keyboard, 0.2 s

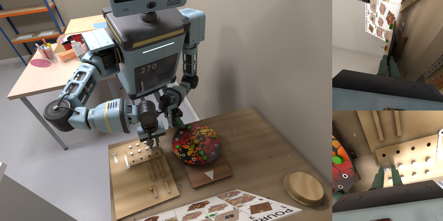R -107 653 461, 0 100 0, -95 0 -31, 21. L 32 651 555, 44 0 -90, -1 100 -1, 6. Base. Camera 685, -5 69 72, 100 8 0

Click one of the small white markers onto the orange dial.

R> x18 L> x6
